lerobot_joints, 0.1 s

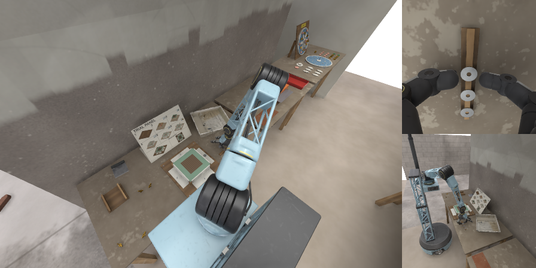R joints 71 67 16 107 -64 14 -1, 392 -486 21, 5 0 -100, 100 0 5, 27, tips 0 -26 158, 30 125 157, 0 24 161, -30 125 157. Torso joints 784. Base. Head -43 50. Camera -3 150 1081, 47 -44 -77, -68 -73 0
{"j1.pos": 70.7, "j2.pos": 66.6, "j3.pos": 16.3, "j4.pos": 106.8, "j5.pos": -63.7, "j6.pos": 13.9, "j7.pos": -1.4, "grip.pos": 17, "thumb_x.pos": 0.0, "thumb_y.pos": -26.1, "thumb_z.pos": 158.1, "index_x.pos": 30.3, "index_y.pos": 124.5, "index_z.pos": 157.2, "middle_x.pos": 0.0, "middle_y.pos": 23.8, "middle_z.pos": 160.6, "ring_x.pos": -30.3, "ring_y.pos": 124.7, "ring_z.pos": 156.9, "t1.pos": 784.2, "forward.pos": 0.0, "left.pos": 0.0, "turn_left.pos": 0.0, "pan.pos": -42.9, "tilt.pos": 50.0}

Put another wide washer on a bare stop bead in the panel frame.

{"j1.pos": 69.9, "j2.pos": 67.1, "j3.pos": 15.3, "j4.pos": 106.5, "j5.pos": -64.0, "j6.pos": 12.9, "j7.pos": -0.8, "grip.pos": 18, "thumb_x.pos": 0.0, "thumb_y.pos": -26.4, "thumb_z.pos": 158.3, "index_x.pos": 30.3, "index_y.pos": 124.6, "index_z.pos": 157.5, "middle_x.pos": 0.0, "middle_y.pos": 24.1, "middle_z.pos": 160.4, "ring_x.pos": -30.3, "ring_y.pos": 124.8, "ring_z.pos": 157.3, "t1.pos": 784.3, "forward.pos": 0.0, "left.pos": 0.0, "turn_left.pos": 0.0, "pan.pos": -42.8, "tilt.pos": 50.0}
